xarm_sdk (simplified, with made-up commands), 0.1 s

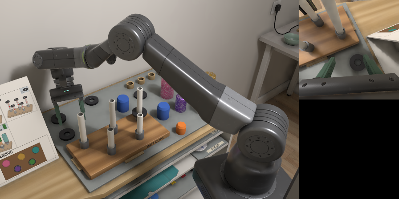R 474 471 84, -53 -3 -84, -4 100 -1, 72. Base. Camera -401 497 839, 74 -27 -62, -32 -95 3
arm.set_servo_cartesian([473.5, 470.8, 84.0, -179.5, -32.3, -178.2])
arm.set_gripper_position(554)
base.move(0.0, 0.0, 0.0)

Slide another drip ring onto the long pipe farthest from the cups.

arm.set_servo_cartesian([474.5, 493.5, 65.5, -179.6, -31.8, -179.7])
base.move(0.1, -0.2, 0.0)
